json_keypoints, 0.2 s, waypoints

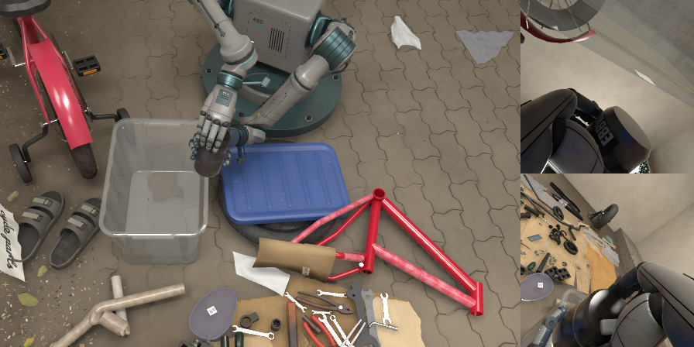R 630 66 401, 30 -11 -95, 94 22 27, 61, tips 15 7 123, 22 85 123, 4 82 123, -12 79 120, -27 80 107. L 651 57 337, 88 31 37, -26 95 -18, 68, tips 16 -5 123, 22 -89 123, 4 -87 123, -12 -87 119, -28 -83 106. Camera 1338 400 1408, -54 -16 -82, -40 91 9
{"right": {"points": [594.6, 78.6, 514.7, 591.9, 56.9, 390.0, 668.1, 74.9, 411.6], "thumb": [15.2, 7.3, 123.2], "index": [21.8, 84.8, 123.3], "middle": [4.3, 82.3, 122.9], "ring": [-12.2, 78.5, 119.6], "little": [-27.4, 79.8, 106.8]}, "left": {"points": [546.2, 20.3, 292.7, 640.0, 98.7, 329.6, 662.6, 15.4, 345.0], "thumb": [15.7, -5.0, 123.1], "index": [21.7, -88.6, 122.6], "middle": [4.2, -86.8, 123.1], "ring": [-12.1, -86.8, 119.3], "little": [-27.8, -82.5, 106.2]}}

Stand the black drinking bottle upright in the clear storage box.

{"right": {"points": [595.5, 77.9, 516.0, 599.0, 59.2, 392.9, 662.0, 73.3, 410.8], "thumb": [18.0, 48.4, 111.5], "index": [20.8, 63.7, 122.3], "middle": [4.8, 66.1, 119.7], "ring": [-12.2, 78.2, 119.6], "little": [-27.3, 79.8, 107.1]}, "left": {"points": [546.0, 20.4, 292.5, 636.7, 110.9, 327.1, 665.8, 3.4, 346.9], "thumb": [15.6, 13.3, 120.6], "index": [21.6, -104.4, 118.6], "middle": [4.3, -105.7, 123.1], "ring": [-12.1, -103.0, 119.8], "little": [-27.8, -99.1, 100.1]}}
